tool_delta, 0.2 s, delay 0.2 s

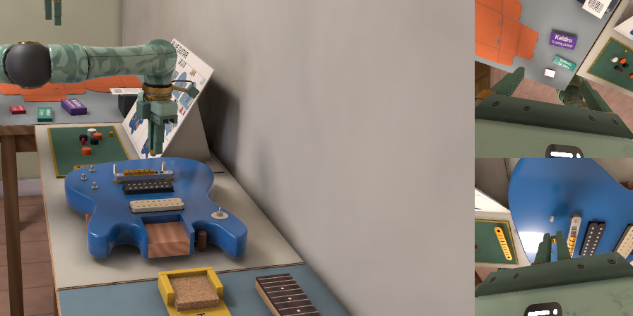R -156 510 1451, -1 100 1, 57 1 -82, 12. L -565 335 2123, 0 100 0, 47 0 -88, 110. Base. Camera 627, 2 34 94, 100 -7 0

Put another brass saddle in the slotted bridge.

R490547516499500533497 L500500500 B500500500
